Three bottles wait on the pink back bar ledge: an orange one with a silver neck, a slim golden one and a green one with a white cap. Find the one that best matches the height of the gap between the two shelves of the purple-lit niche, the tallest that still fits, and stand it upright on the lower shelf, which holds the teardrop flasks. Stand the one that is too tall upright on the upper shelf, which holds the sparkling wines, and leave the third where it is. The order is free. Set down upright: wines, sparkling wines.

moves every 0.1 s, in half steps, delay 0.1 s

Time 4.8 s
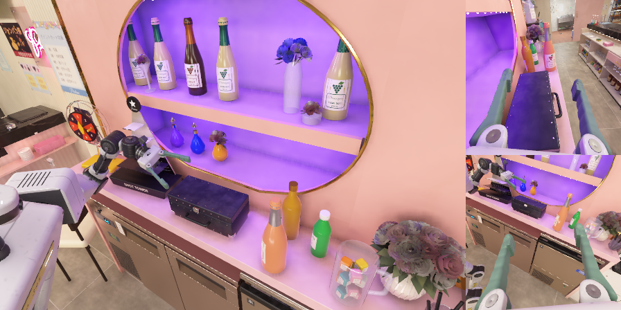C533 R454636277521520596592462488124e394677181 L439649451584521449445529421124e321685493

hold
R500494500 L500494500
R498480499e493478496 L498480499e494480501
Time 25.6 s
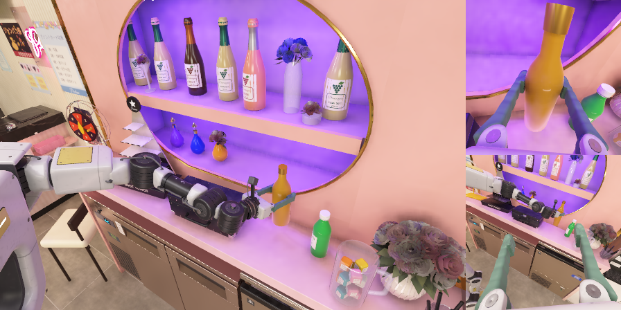C533 R454608277521520596592462488124e384640177 L536658429574521564566500425063e414631436

L409428528509486494500
L406434529507486493500
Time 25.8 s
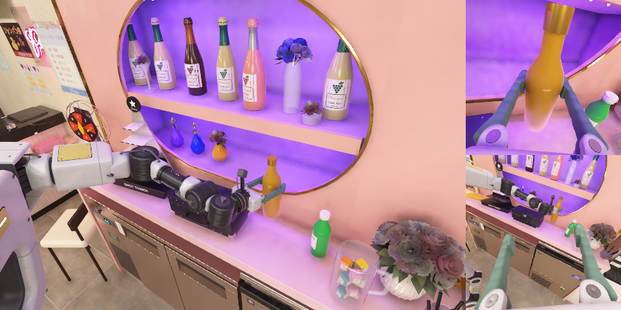C533 R455608277521520596592462488124e384640177 L527650433571518568569501428063e412629444

L406446533510486492500
L415454538510486492500
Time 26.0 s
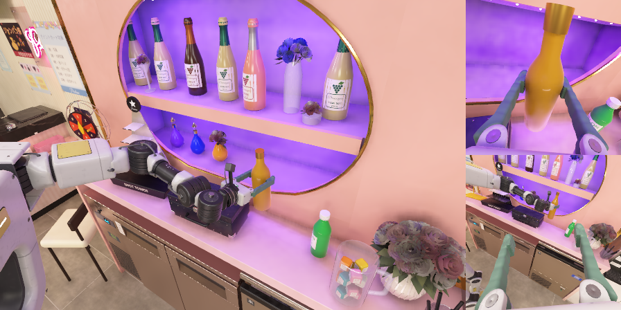C533 R455608277521520596592462488124e384640177 L517644436568515572572502431063e409626451

L441472538509490494500
L469484535505494496500
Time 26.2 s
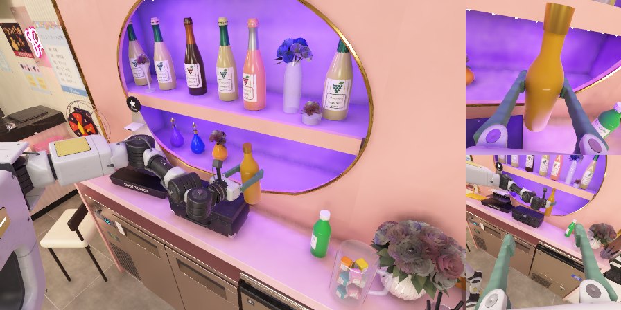C533 R454608277521520596592462488124e384640177 L508639440565510575575502434063e406624456

L489494521
hold
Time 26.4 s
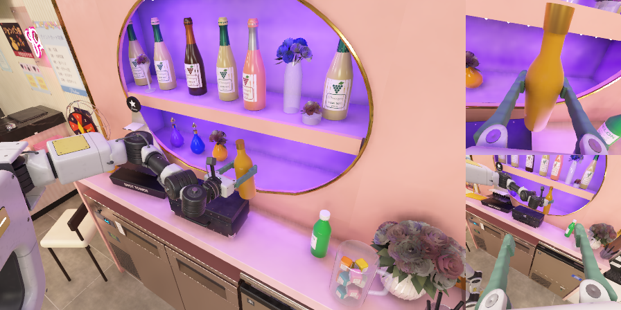C533 R454608277521520596592462488124e384640177 L504638443564508576577502436063e404622460

hold
hold
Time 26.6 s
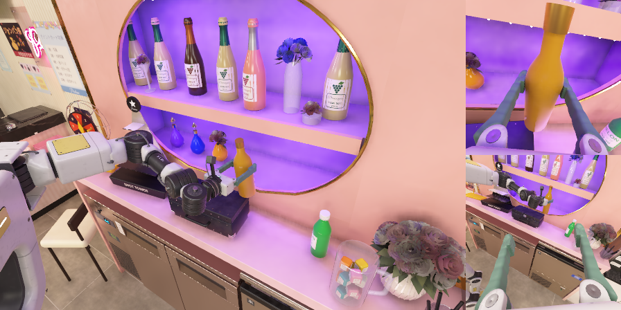C533 R455608277521521596592462488124e384640177 L504638445564508577577502436063e404622460

hold
hold
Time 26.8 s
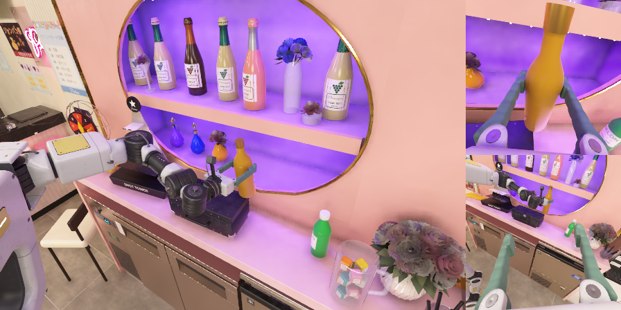C533 R454608277521521596592462488124e384640177 L504638445563508577577502436063e404622460

L497494498
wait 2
L497494498
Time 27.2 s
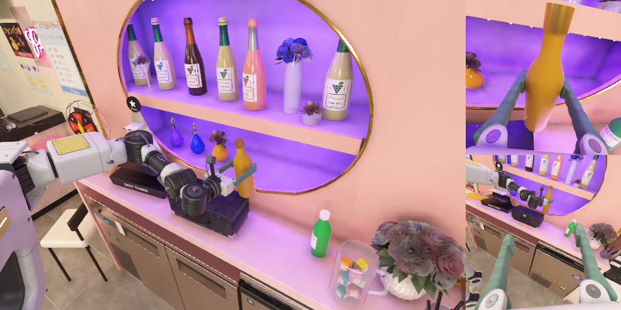C533 R455608277521521596592462488124e384640177 L504638444564508577577502436063e404622460

hold
hold
L500496519502496497500
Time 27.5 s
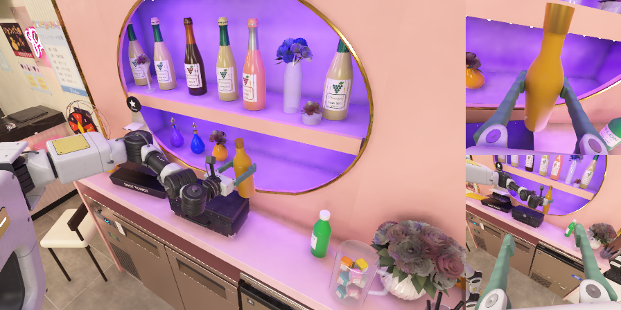C533 R454608277521521596592462488124e384640177 L504638444564508577577502436063e404622460

L500498538503492495500
L502500553506488494500
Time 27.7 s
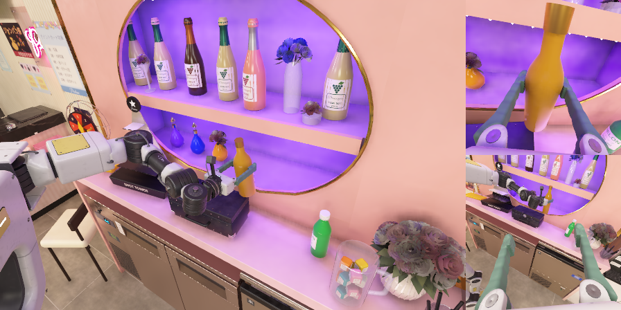C533 R454608277521521596592462488124e384640177 L504638447562506578578501438063e404622460

L504502554503488495500
L505506555502490497500
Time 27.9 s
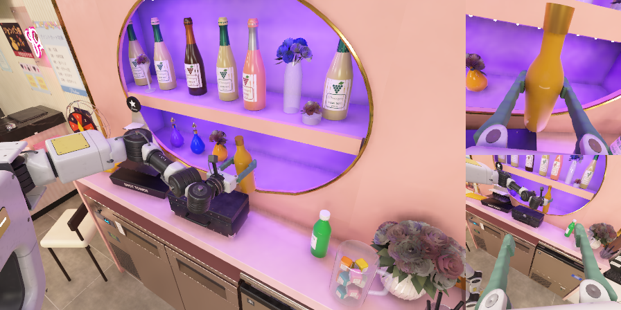C533 R454608277521521596592462488124e384640177 L505639453559503581581501441063e403621461

L506510554501492498500
L506518551501492498500
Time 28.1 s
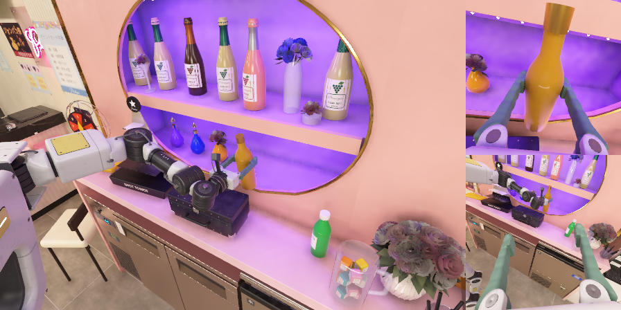C533 R455608277521521596592462488124e384640177 L506640459556503583583500444063e403620461

L508520548498492499500
L513518546494494501500
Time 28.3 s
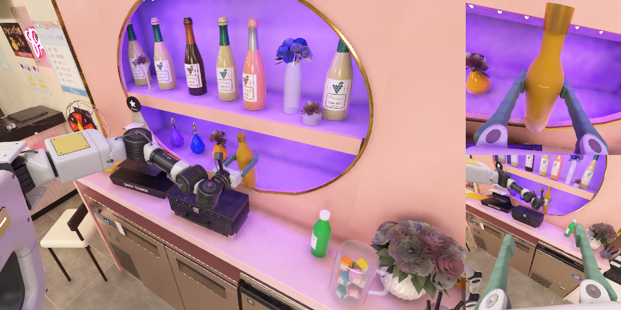C533 R454608277521521596592462488124e384640177 L507643464553502585585500447063e403621462

L515510547491496504500
L517504548490496505500
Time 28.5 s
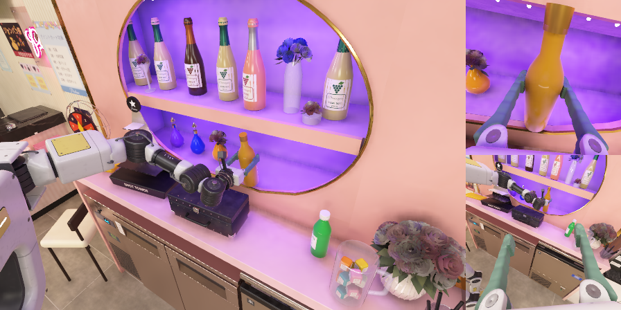C533 R455608277521521596592462488124e384640177 L509645470551505586586499449063e403622462

L516502546489496507500
L517498544489496507500
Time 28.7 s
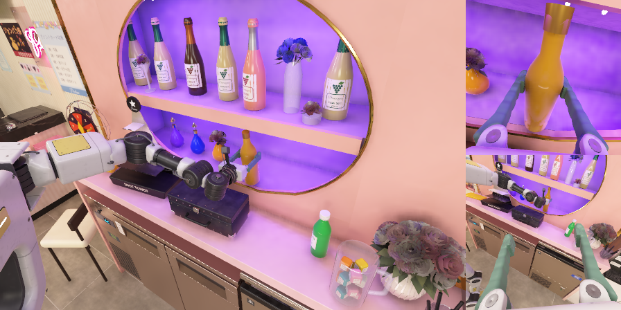C533 R455608277521521596592462488124e384640177 L511646475550509586587499450063e402624462

L518498542489498507500
L519498541489498507500
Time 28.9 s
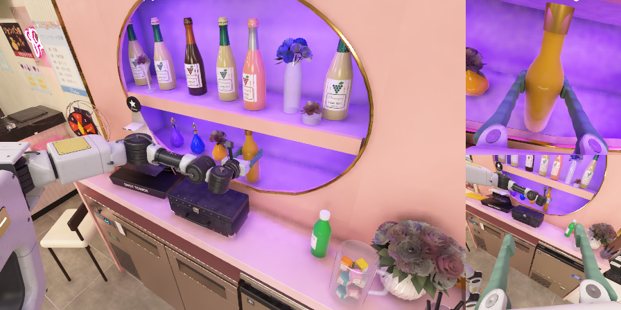C533 R454608277521521596592462488124e384640177 L513646480548515587588499452063e402626462

L517498537490498505500
L512500529492498505500e500514496
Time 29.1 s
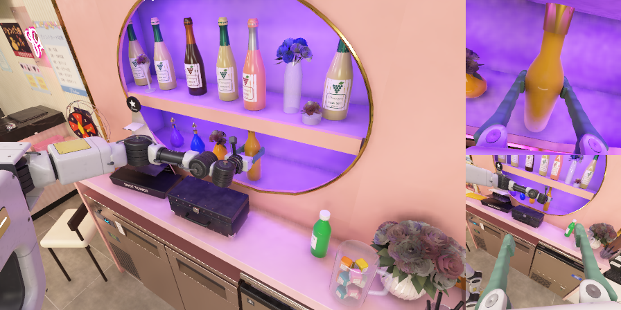C533 R455608277521521596592462488124e384640177 L515647485547520586588500453063e402627462

L508502521e501512498
L504506509e501506498
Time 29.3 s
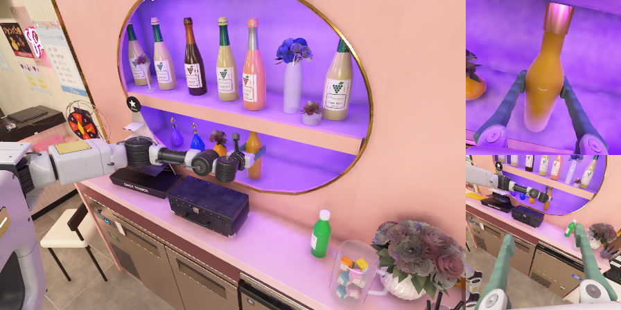C533 R455608277521521596592462488124e384640177 L516648488545523586588500453063e402628461

R497498498 L502504501e501500498
L499502497e499502497
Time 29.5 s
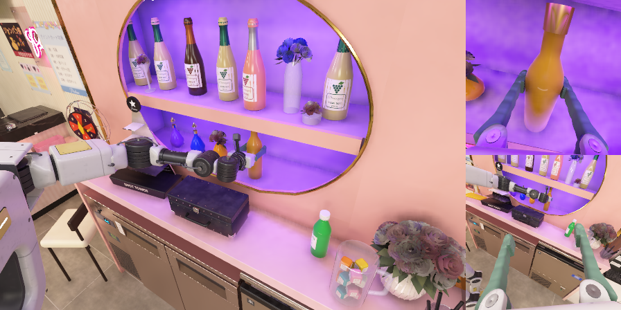C533 R455608277521521596592462488124e384640177 L517649490546522586588500453063e402629461

Le501502498
hold
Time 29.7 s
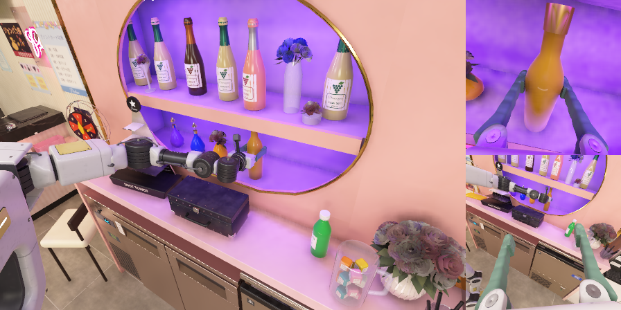C533 R454608277521521596592462488124e384640177 L517650490546522586588500453063e402629461

hold
L498494499500500500500
hold
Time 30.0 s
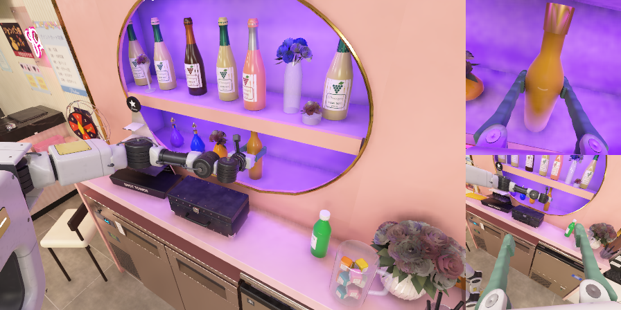C533 R454608277521521596592462488124e384640177 L517650489546522586588500453063e402629461

hold
hold
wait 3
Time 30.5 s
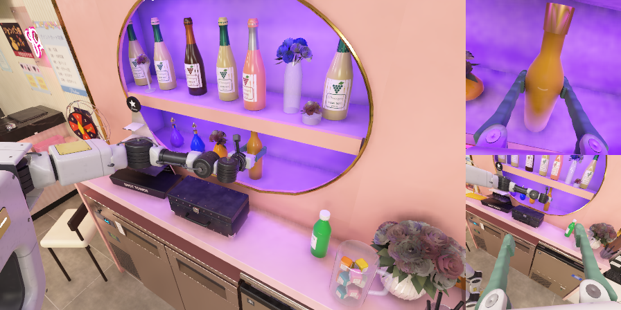C533 R454608277521521596592462488124e384640177 L517650489546522586588500453063e402629461

hold
L497494498500500500540
L498498499500500500540
L498498499500500500540
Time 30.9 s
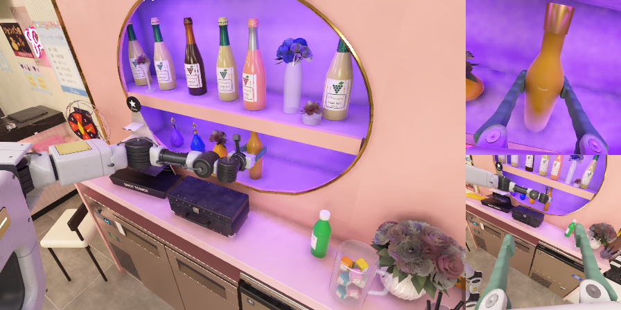C533 R454608277521521596592462488124e384640177 L517650490546522586588500453063e402629461

L499506497500500500532
hold
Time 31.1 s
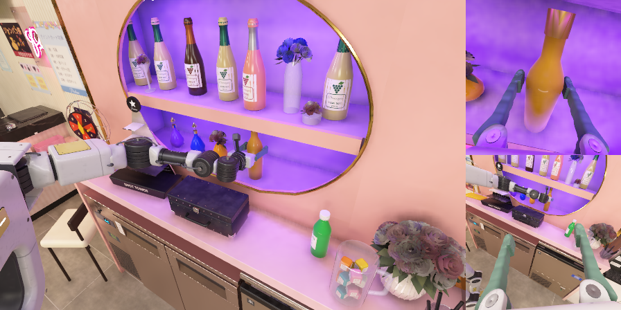C533 R454608277521521596592462488124e384640177 L517649489546522586588500453085e402629460

hold
hold
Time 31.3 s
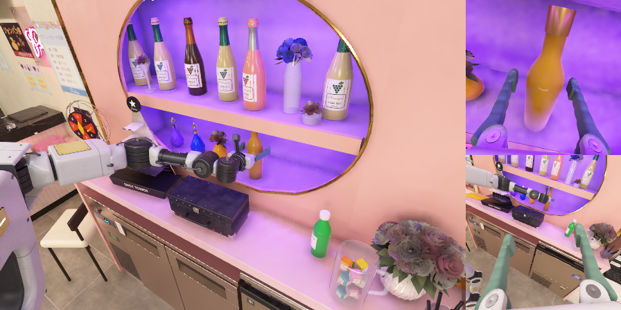C533 R454608277521521596592462488124e384640177 L517649489546521586588499453104e402629460

L494500491499500502500
L485500474
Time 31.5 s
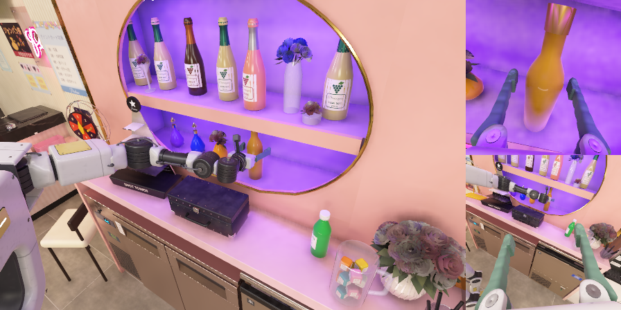C533 R454608277521521596592462488124e384640177 L517650489546522586588499453104e402629460

L475502456499500502500
L468502442
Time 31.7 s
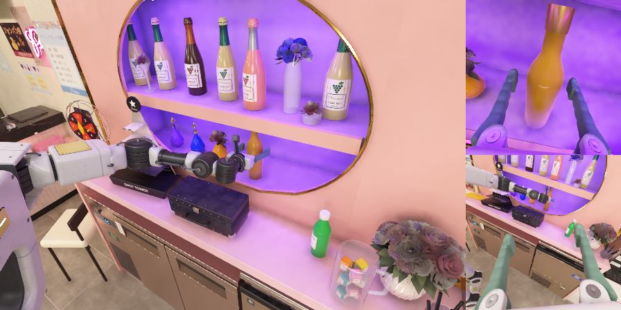C533 R454608277521521596592462488124e384640177 L516650487546522586588500453104e402630461

L464502433
L462504429
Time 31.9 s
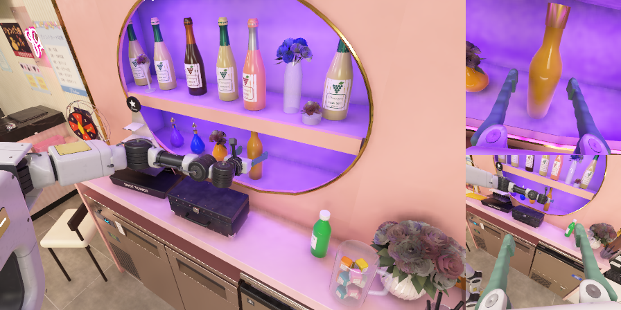C533 R454608277521521596592462488124e384640177 L512650481546523586588500453104e401631461

L462510429
L464514433
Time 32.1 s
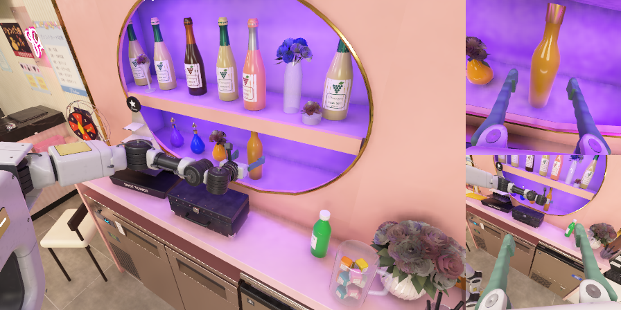C533 R454608277521521596592462488124e384640177 L508651473546523586588500453104e401632461

L470512446
L479510461
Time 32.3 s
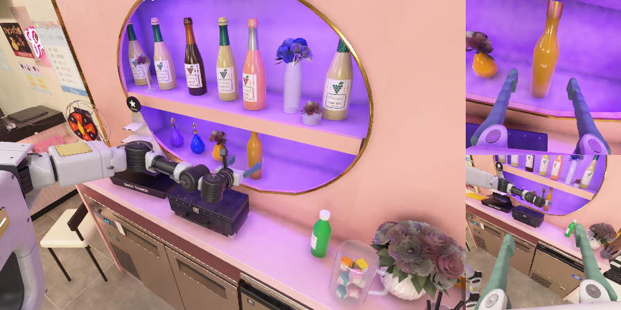C533 R454608277521521596592462488124e384640177 L504652466546523586588500453104e401633461

L489506479
L496504491
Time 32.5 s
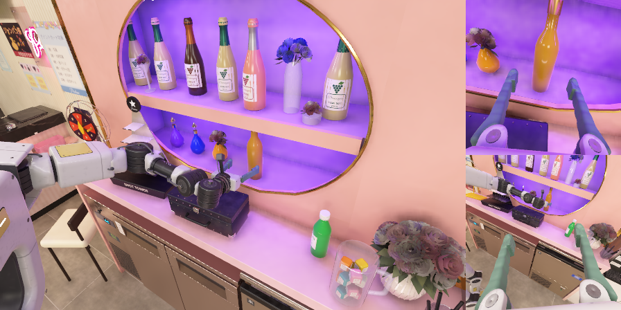C533 R454608277521521596592462488124e384640177 L502653462546523586588500453104e401634460

hold
L500500500
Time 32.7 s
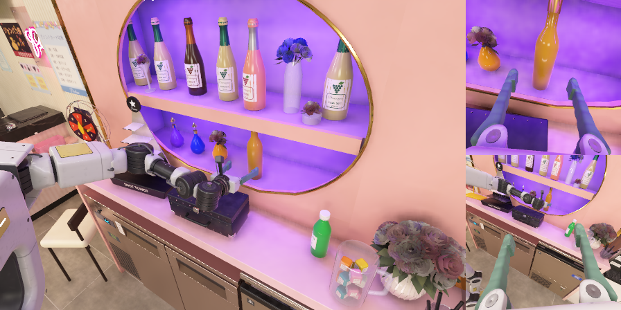C533 R454608277521521596592462488124e384640177 L501654460546523586588500453104e402634459

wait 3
L501500503
hold
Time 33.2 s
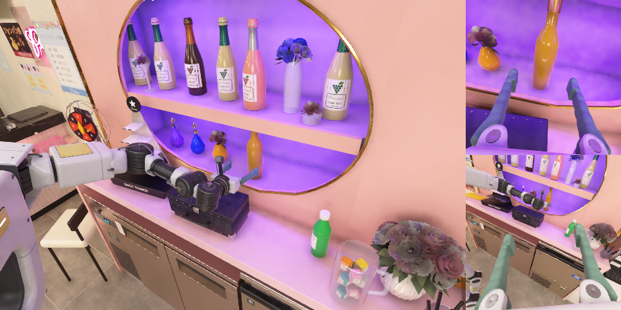C533 R454608277521521596592462488124e384640177 L501654460546523586588500453104e402634459

hold
hold
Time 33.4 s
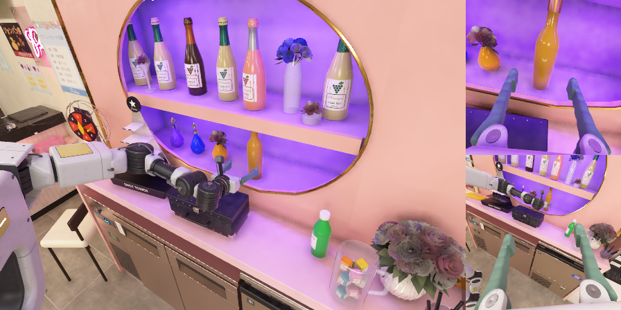C533 R454608277521521596592462488124e384640177 L502654461546523586588500453104e402634459

hold
hold
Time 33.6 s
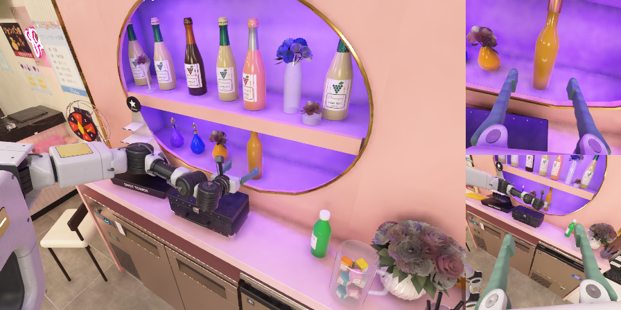C533 R454608277521521596592462488124e384640177 L502654461546523586588500453104e402634459

hold
hold
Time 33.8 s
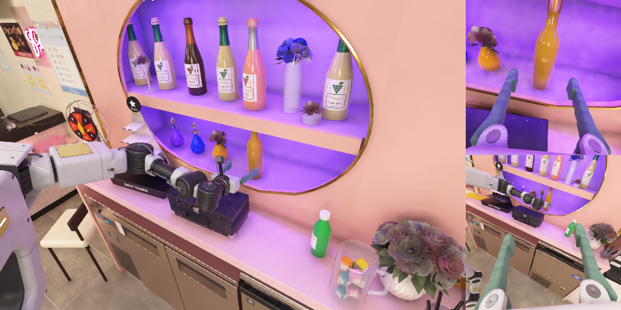C533 R454608277521521596592462488124e384640177 L502654461546523586588500453104e402634459

hold
hold
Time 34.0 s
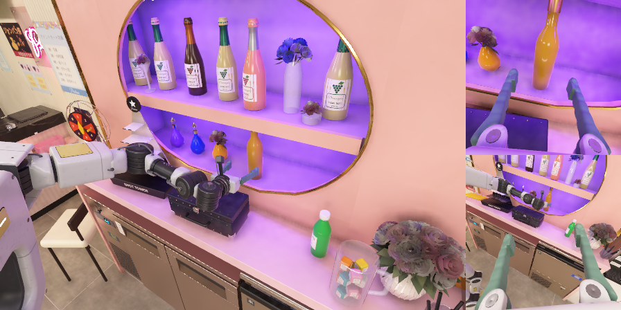C533 R454608277521521596592462488124e384640177 L502654461546523586588500453104e402634459

hold
hold
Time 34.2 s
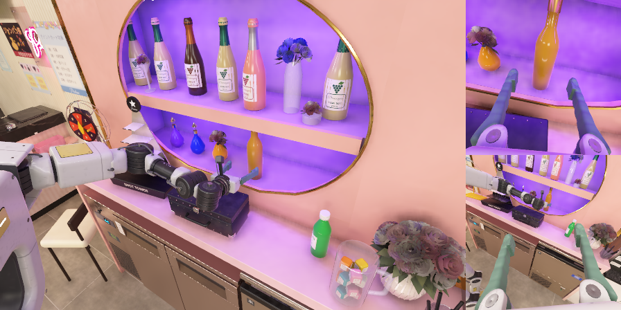C533 R454608277521521596592462488124e384640177 L502654461546523586588500453104e402634459

hold
hold
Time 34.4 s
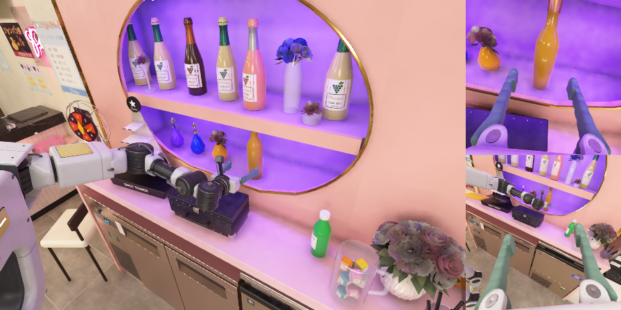C533 R454608277521521596592462488124e384640177 L502654461546523586588500453104e402634459

hold
hold
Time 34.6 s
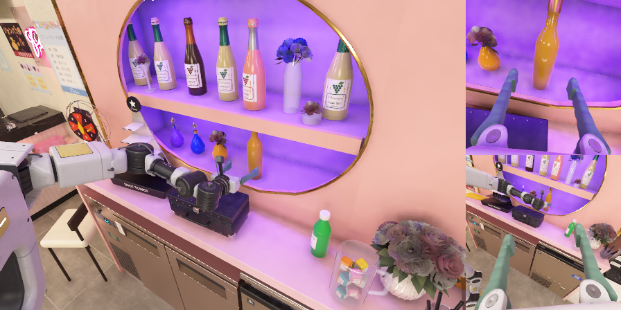C533 R454608277521521596592462488124e384640177 L502654461546523586588500453104e402634459

done
